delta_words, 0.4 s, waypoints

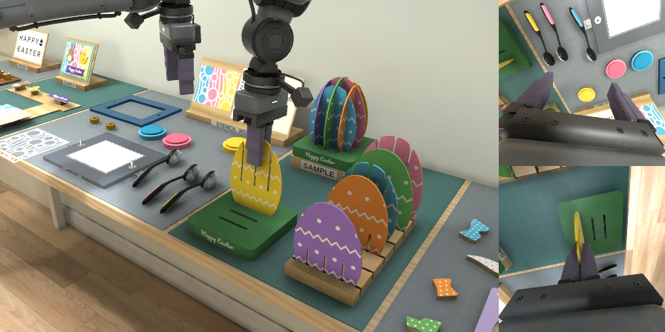R 19 363 737, -6 100 -7, -59 -9 -80, 6. L -143 287 939, 0 100 0, -39 0 92, 94. Base. Camera 491, 1 46 89, 100 -1 0

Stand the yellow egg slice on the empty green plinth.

R down 1 tipaway 0 open 11 L right 0 B500500500
